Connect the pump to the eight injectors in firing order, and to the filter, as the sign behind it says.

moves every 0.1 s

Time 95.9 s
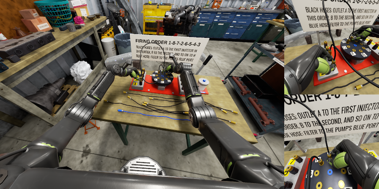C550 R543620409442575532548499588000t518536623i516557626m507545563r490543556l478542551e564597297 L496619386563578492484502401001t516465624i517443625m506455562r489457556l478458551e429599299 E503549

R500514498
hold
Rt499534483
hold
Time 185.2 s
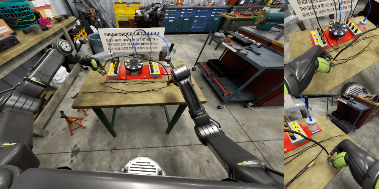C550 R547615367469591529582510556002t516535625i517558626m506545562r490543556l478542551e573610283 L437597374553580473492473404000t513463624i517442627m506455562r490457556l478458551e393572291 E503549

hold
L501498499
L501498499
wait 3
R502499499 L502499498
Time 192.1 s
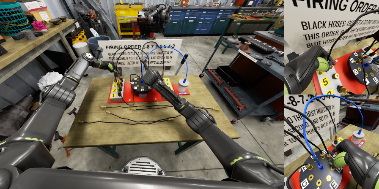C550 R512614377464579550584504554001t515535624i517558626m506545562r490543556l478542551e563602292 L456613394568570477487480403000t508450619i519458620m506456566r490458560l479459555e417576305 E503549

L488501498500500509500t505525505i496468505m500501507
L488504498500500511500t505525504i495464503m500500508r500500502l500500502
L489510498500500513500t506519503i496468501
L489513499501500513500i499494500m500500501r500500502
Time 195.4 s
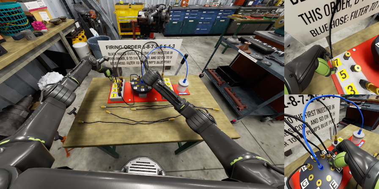C550 R512613377464579550584504554002t516535625i517558626m506545562r490543556l478542551e563602292 L442629394538590477495478403018t515476625i515430625m506457574r490459566l479461560e417576306 E503549

Rt502510497i500489496
Rt501509498i501490497 Lt500495500i500505500
Ri501491497m500500501r500500501l500500501 Lt500495500i500505500
Lt500495500i500505500
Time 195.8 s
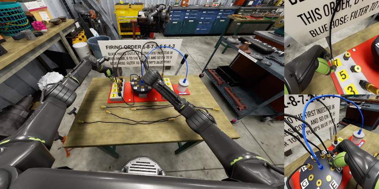C550 R512614377464579550584504554002t516534625i516558626m506545563r490543556l478542551e563602292 L443629395538590477495478403009t515471625i515436626m506457574r490459566l479461560e418576306 E503549

Rt501509497m500500502 Lt500495500i500505500
Rr500500501l501499501 Lt500501500
Rt500508497i501492497 Lt500495498i501505498m500500499r500500499l500500499
Rt500508498m500500501 Lt500490497i501509497m500500497r500500497l500500498
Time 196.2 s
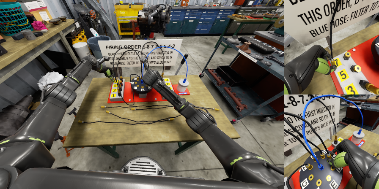C550 R512614377464579550584504554002t516534625i516558626m506545564r490543557l478541552e563602292 L442629395538590477495478403005t515469624i516440625m506457574r490459566l479461560e418576306 E503549

Rr500499501 L501498498t501485495i502511496l501500497
Ri501492498l500500501 Lm500500497r500500497
Rm500500501 Lt501490497i501507498m500500497r500500497l501500497
Lt501495499i501504499m500500497
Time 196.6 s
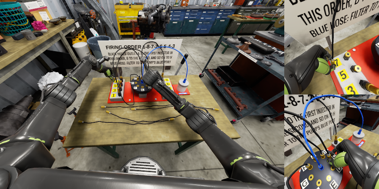C550 R512614377464579550584504554002t516535625i516559626m506545565r490542558l478541553e563602292 L443629395538590477495478403002t515466623i516441625m507456571r490460563l480461557e418576306 E503549

Lt500497499i500503499m500500497r500500497l500500497
Lm500500497r500500497l500499498
Lt501496499m500500497r499499498
hold
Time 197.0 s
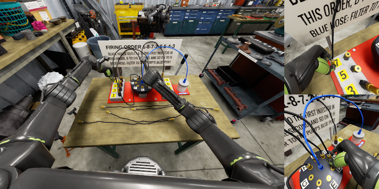C550 R512614377464579550584504554002t516534625i516559626m506545566r490542558l478541553e563602292 L443629395538590477495478403003t515467624i516440625m507456566r490459559l479460554e418576306 E503549

Ll500499499
Rt500510497i502488496 Lt501493498i501506498r500499499
Rt500515495i503484494m500500499r500501499l501500499 L501495497t501488497i502511497m500499499l500499499
Rm500500498 L501492497501500499500m500499498r500499498l500499499
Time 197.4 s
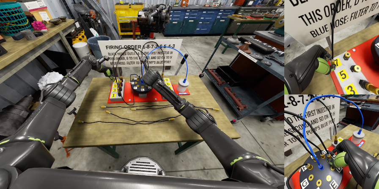C550 R512614377464579550584504554002t515535625i516558626m506545565r490542558l478541553e563602292 L442628394538590477495478403002t515466624i516441625m507456565r490458558l479459553e417576306 E503549

Ri503484494r500501498l500501498 L501490498502500499500l500499499
R501499499501500500500t501515495m500500498 L502487498503501498500t502488496i502512496m500500498r500499498l500499499
L503482497504501497500l500500499
R501499499501500499500 L504479497505501496500l500500499
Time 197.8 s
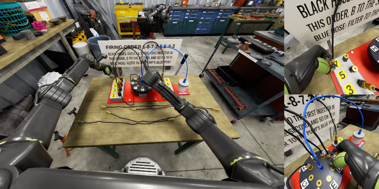C550 R512614377464579550584504554001t515535625i517558626m507545563r490543556l478542551e563602292 L443622394541589481493483402002t515465624i517441625m507455563r490457557l478458551e413576304 E503549

R501499499501500499500 L506478497507501496500
R501499499502500499500 L508480497508502495500
R501500498 L509484497509502494500e488504492
R501500498501500499500 L510488497509502494500
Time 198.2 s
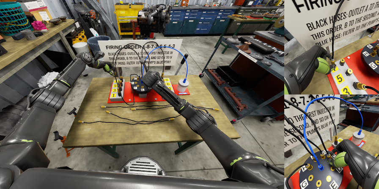C550 R512614377465578552584501554001t515535625i517558626m507545563r490543556l478542551e564602292 L447615394547588491490496401002t515465624i517441625m507455563r490457556l478458551e407578300 E503549

R501500499502500499500 L511491497508501494500
L512493497508501494500
R501499499502500499500 L514496497509502494500
R501499499 L515498498508502495500
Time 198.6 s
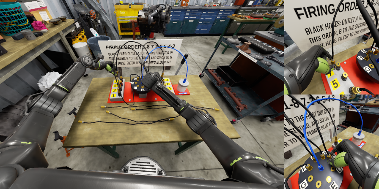C550 R512614377466577554584499554001t515535625i517558626m507545563r490543556l478542551e564602292 L452613394555584501487509401002t515465624i517441625m507455563r490457556l478458551e404582296 E503549

L514500498507501496500
R501499499501500500500 L513501498505501496500
L511502498504501497500
L509501499
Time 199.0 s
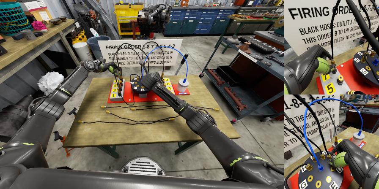C550 R512614377467577554584498554001t514535625i517558626m507545563r490543556l478542551e564603291 L457614394559581506487517402002t515465624i517441625m507455563r490457556l478458551e404586295 E503549

L505500499501500499500
hold
hold
hold
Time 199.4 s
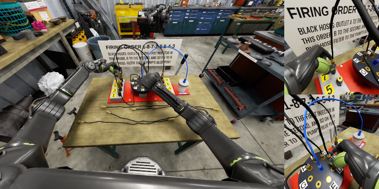C550 R512614377467577554584498554001t514535625i517558626m507545563r490543556l478542551e564603291 L458614394559580506487517402002t515465624i517441625m507455563r490457556l478458551e405587295 E503549

L501498498
hold
R502500498500500501500 L501499498501500502500
R502501498499500503500 L501500498502500503500
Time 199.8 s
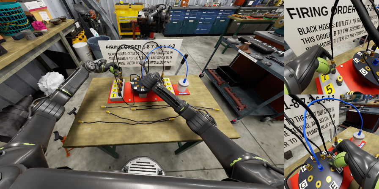C550 R512615377466577554584499554001t514535625i517558626m507545563r490543556l478542551e564603291 L458614394558581507487518402002t515465624i517441625m507455563r490457556l478458551e405587294 E503549

R502502498499500503500t503515495 L501501498
R501503498 L500503498501500501500t503488497i501512496
R501504498 L500503499
R501503499 L500502499
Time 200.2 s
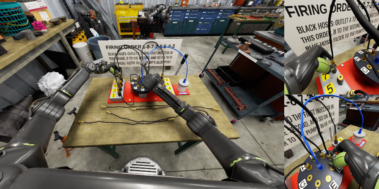C550 R512616377464576554584501554001t515535625i517558626m507545563r490543556l478542551e564604290 L457616394557582508486519403002t516466624i516442625m507455563r490457556l478458551e404587294 E503549

R501503499 L501502498
R501504498 L502503498
hold
Rt501517494i502483493 L501501499
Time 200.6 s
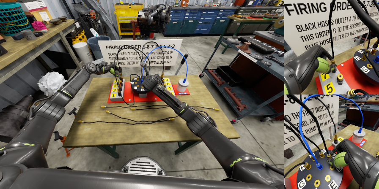C550 R512617377464576554584501554001t516535625i517558626m507545563r490543556l478542551e565605290 L457617394557582508486519403002t517465624i516441625m507455563r490457556l478458551e405588294 E503549

Rt502520493i503480492 Lt501486495i503514495
Rt502523491i504477490 Lt501483493i503517493
Rt502527489i504474488 Lt501479492i504520492
Rt503529487i503471486 Lt501477491i504523490
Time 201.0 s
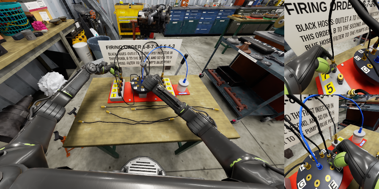C550 R512617377464576554584501554000t515536624i516557626m507545563r490543556l478542551e564605290 L457617394557582508486519403001t517465624i519442625m507455563r490457556l478458551e405588294 E503549

Rt504530486i506470485 Lt500483494i502518493m500499499r500499499
hold
Rt503530486 Lt502480492i504519492
Lt502477491i503522490
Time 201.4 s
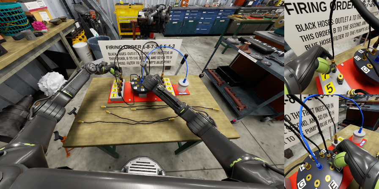C550 R512617377464576554584501554000t516536624i516557626m507545563r490543556l478542551e564605290 L457617394557582508486519403002t517465624i518442625m507455562r490457556l478458551e405588294 E503549

Lt502476490i502524489
Lt503473488i501527486
hold
Li502526487
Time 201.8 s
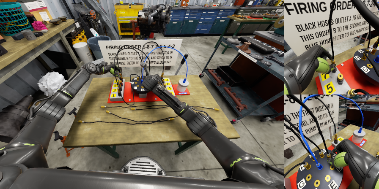C550 R512617377464576554584501554000t516536624i516557626m507545563r490543556l478542551e564605290 L457617394557582508486519403001t516465624i518442625m507454562r490457556l478458551e405588294 E503549

Lt505473488
hold
hold
hold
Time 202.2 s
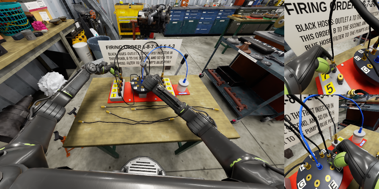C550 R512617377464576554584501554000t516536624i516557626m507545563r490543556l478542551e564605290 L457617394557582508486519403001t517465624i516442625m507455562r490457556l478458551e405588294 E503549

Rt503533484i507467482 L501502498t504469485i506529485
Rt504535482i508464480 L501505498t505467483i507531483
Rt504536481i508464479 L500508499t504466482i507532482
L501509499t504467483
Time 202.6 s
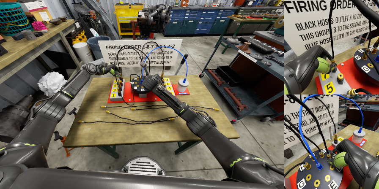C550 R512617377464576554584501554000t515536624i516557626m507545563r490543556l478542551e564605290 L457619394557582508486519403000t519464623i516442625m507455562r490457556l478458551e405588294 E503549

L501510498t502467483
Ri508463478 L501511498t501468484
hold
hold
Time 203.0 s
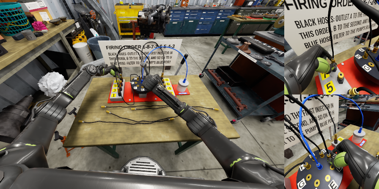C550 R512617377464576554584501554000t515537624i516557626m507545563r490543556l478542551e564605291 L457620395557581508487519403000t520463623i516441625m507455562r490457556l478458551e405589294 E503549

Lt499469484i507534481
hold
hold
R500503500
R500506500
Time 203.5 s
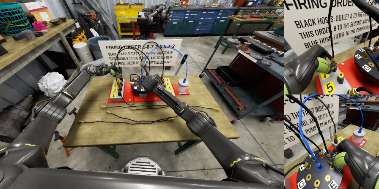C550 R512617377464576554584501554000t515537624i516557626m507545563r490543556l478542551e564605291 L457620395557581508487519403000t520463623i516441625m507455562r490457556l478458551e405589294 E503549

R501509499 Lt498469485
R501510499
R500510499t503532483i507466480
R498509500t506529484
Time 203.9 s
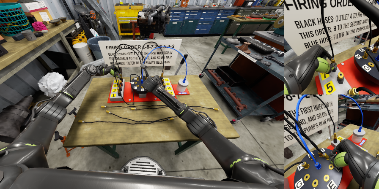C550 R512619377464576554584501554000t513543622i517551624m507545563r490543556l478542551e564606290 L457620395557582509487519403000t520463623i516441625m507455562r490457556l478458551e405589295 E503549

Rt502499503i499506502m500499511r500497510l501497509 Lt497469485
hold
hold
Rt501502499i501490497r500500502l500500501
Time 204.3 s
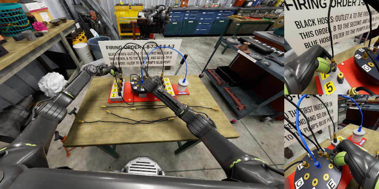C550 R512619377464576555584501554000t514546623i516558626m507543573r490540566l479539559e564606290 L457620395557582509487520403000t519462623i516441625m507455562r490457556l478458551e405589296 E503549

R499509503t502503498i502487496m500500499r500501498l500501498
Rt502504498i502487496m500500497 Lt496470485i507535480
Rt501502499i501491497r500500497l500501498 L501507499
Rt501502500r500500498
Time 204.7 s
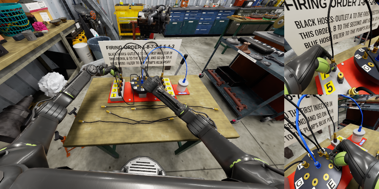C550 R512620377464576554584501554000t514546622i516555626m507544572r490541564l479540558e565606290 L457620395557581509487520403000t519462623i516441625m507455562r490457556l478458551e406589295 E503549

hold
hold
hold
hold
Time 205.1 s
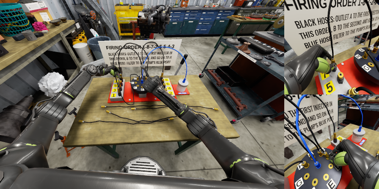C550 R512620377464576554584501554000t514546623i516555626m507544571r490540562l478540557e564606290 L457620395557581509487520403000t519462623i516441625m507455562r490457556l478458551e405589296 E503549

R498503504
R498498504t501497500i501496498m500500501r500500501l501499501 Lt495470485i507536479
R498497504t502490501i500504499m500500502r500500502l500500501
Rt502485502i499509500l500499503
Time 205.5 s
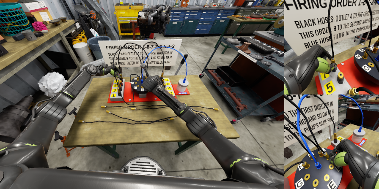C550 R512619377464577553584501554000t513542623i516555625m507544572r490540563l479539557e564605290 L457620395557581508487519403000t519463623i516441625m507455562r490457556l478458551e405589295 E503549

Rt503485502i499510501m500500502r500500502l500500502
Rt502488501i499509501m500500502r500500502
Rt500495500i499503500
Rt500499500
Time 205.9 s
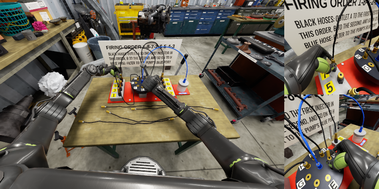C550 R512619377464576554584501554013t515527625i515566626m507544574r490540566l479539559e564605290 L457620395558581508487519403000t519463623i516441625m507455562r490457556l478458551e405589295 E503549

Rt500502500i500499500 Lt494470485
hold
hold
hold
